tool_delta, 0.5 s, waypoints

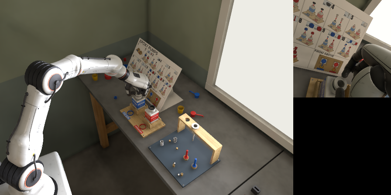R -52 984 1086, -1 100 6, 96 -1 26, 17, tips 24 39 155, 25 90 156, 9 64 89, -14 60 79, -31 60 72. Base. Camera 1942, -1 68 73, 100 1 0

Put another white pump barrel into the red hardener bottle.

R500500500500500500511t499492500i499510500m500499508r500499505l500498504
